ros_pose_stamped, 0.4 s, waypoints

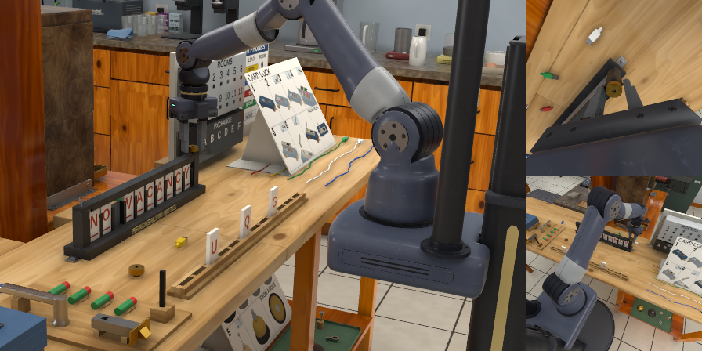R 609 -146 919, -1 1 -100, -50 -86 0, 35. Base. Camera -239 1512 1389, 36 -89 -28, -92 -38 5
pose: {position: {x: 0.6093, y: -0.1456, z: 0.9190}, orientation: {x: -0.965, y: 0.261, z: 0.004, w: 0.002}}
gripper: {position: 0.0348}
base: {forward: 0.0000, left: 0.0000, turn_left: 0.000}

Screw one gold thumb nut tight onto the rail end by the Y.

pose: {position: {x: 0.6087, y: -0.1449, z: 0.9186}, orientation: {x: -0.971, y: 0.239, z: 0.001, w: 0.003}}
gripper: {position: 0.0000}
